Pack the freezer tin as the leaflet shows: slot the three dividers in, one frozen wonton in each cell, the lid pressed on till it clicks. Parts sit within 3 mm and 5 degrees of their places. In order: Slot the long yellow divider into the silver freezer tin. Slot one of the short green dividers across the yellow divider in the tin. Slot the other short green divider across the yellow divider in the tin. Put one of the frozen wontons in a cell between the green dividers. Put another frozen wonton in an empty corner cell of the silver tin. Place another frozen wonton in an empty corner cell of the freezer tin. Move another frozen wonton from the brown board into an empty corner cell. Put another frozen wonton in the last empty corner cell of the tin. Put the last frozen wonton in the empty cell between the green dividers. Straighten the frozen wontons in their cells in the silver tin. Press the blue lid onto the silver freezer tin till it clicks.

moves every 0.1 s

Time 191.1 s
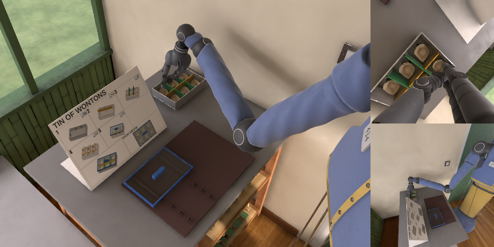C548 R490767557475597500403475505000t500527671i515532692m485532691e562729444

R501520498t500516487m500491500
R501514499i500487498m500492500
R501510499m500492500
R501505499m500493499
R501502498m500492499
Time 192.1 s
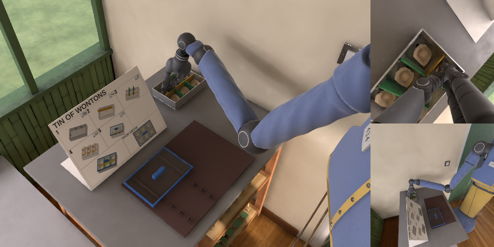C548 R490776558474597500404474506000t500527671i515531691m485533692e565731444

R501500499499498499500t500511492m500492498
R502499500499495499500t500513491i500487499m500491499
R502499501498494499500t500514489i500487499
R501499501498494499500i500487498
R500499501499495499500t500512491i500488498m500489499
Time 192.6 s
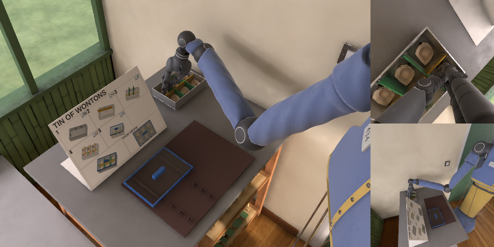C548 R490776558474597496403474499000t500529671i515534692m485532690e562728446

R501500500499496500500t500513490i500487498m500491500
Rt500512492i500486497m500490500
Rt500512491i500486498m500490500
R500499498500500499500t500512490i500485498m500491500
Rt500511490i500486499
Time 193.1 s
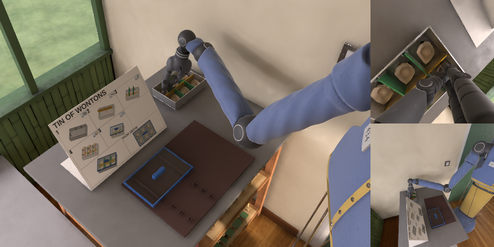C548 R490776559474596494403474496000t500529671i515532691m485534692e561728447

Ri500484498
Rt500513488i500485499m500491499
R500499498501500499500i500486499m500492499
R500499497502500499500t500513488i500487499m500492499
R501499497502500500500m500491498
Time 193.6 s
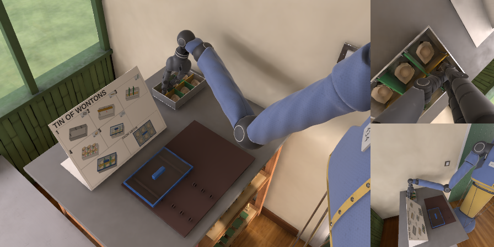C548 R490776559475597495403475496000t500528671i515532691m485533691e562728447

Rt500512490
Rt500511491i500487498m500492499
Rt500511492m500492499
Ri500487497m500490499
R501499499500498499500m500492500
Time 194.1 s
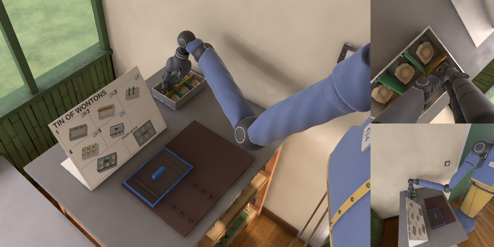C548 R490776558474597497403474496000t500528671i515531691m485532691e563729446

R501499500500497499500i500487498m500491500
R501500501500496500500t500511490i500484498
R500500501500494500500t500516486i500488499m500492500
R500499501500492499500t500516486i500485498
R500499501500492499500t500516486i500486499m500492499
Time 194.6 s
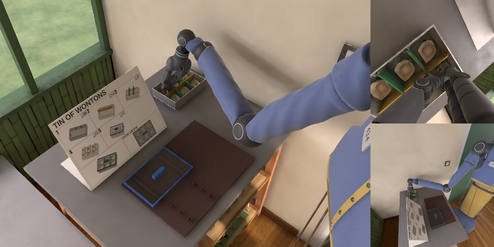C548 R490776559475597494404474487000t500528671i515531691m485534692e561727449

R500500502500492500500t500514488m500492499
R501500502500492500500t500511490i500487499
R501499501500494499500t500513489i500487499m500491498
R500499500500496499500t500511491i500487498
R500499499501497499500t500513489
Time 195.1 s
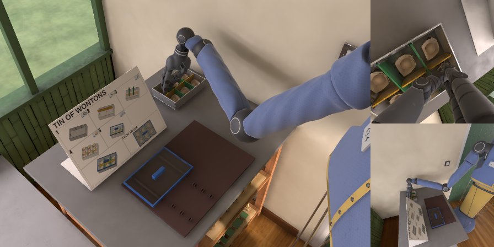C548 R490776561476597491407474475000t500527671i515532691m485532691e559724452

Rt500514489m500491499
Rt500517486i500487498
Rt500513490i500487497m500490499
Rt500514490m500491500
R501497499t500511492i500485497m500490500
R501493499t500512490i500483497m500491500
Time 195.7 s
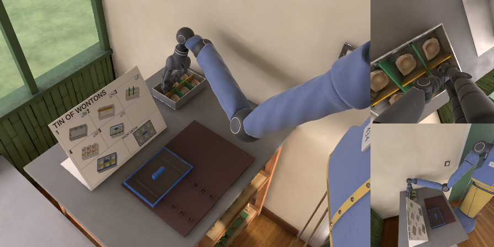C548 R490775561476597491407475474000t500529670i515531690m485534691e559724452

R500484498t500511490i500488499m500491500e493492506
R500475498t500515486i500488499m500491499e488490505
R499470503501496498500t500513488
R497467509503491495500i500484498m500492499
R495469517506486492500t500511490i500487499m500491498
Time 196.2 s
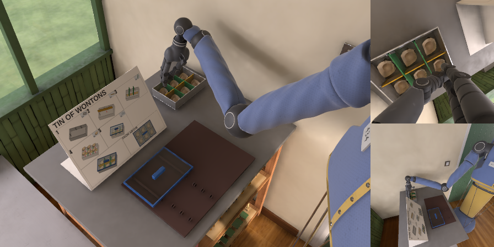C548 R489763563480598492408479467000t500528670i515530690m485533691e553719455

R494478522507482490500t500513488i500485499
R495483521506482490500t500512490i500486499
R496486517505485491500t500514488i500488499m500491498
R497489511503489494500t500512490m500490499
R499492506502493497500t500515488i500487498m500492499
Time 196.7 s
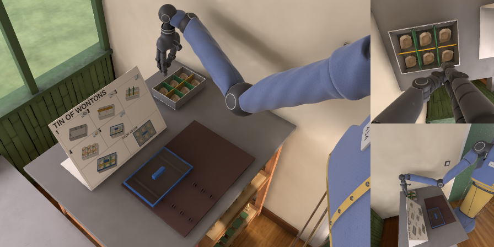C548 R487755573499600499420499441000t500527670i515531691m485530690e556711471

R500495502t500517486m500492500
R500497499501499500500t500513490i500488497m500490499
Rt500514489m500491500
R501498499500500500500i500487497m500492500
Rt500511491i500488498m500491500
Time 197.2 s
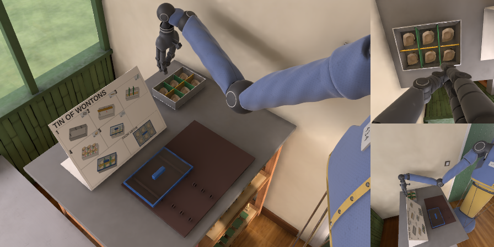C548 R487754574501600500421501438000t500528670i515530690m485533691e556710473

Rt500512489m500492500
Rt500513488i500488499m500491499
Rt500511490
Rt500513489i500484498m500492498
Rt500512490i500485498m500492498
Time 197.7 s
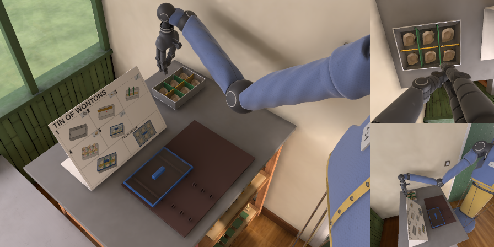C548 R487754574501600500421501438000t500528670i515529690m485532691e556710473

Rt500515486i500485499m500492498
Rt500508492i500467491m500474493
Rt500498497i500419440m500422447
Rt500488496i500424369m500421374
Rt500481495i500472344m500475340
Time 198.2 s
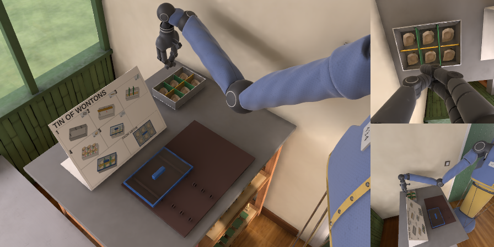C548 R487754574501600500421501438000t500509671i515479665m485481665e556710473

Rt500492492i500514362m500509360
Rt500494496
Rt500495500m500518367
Rt500495502m500520369
Rt500492506
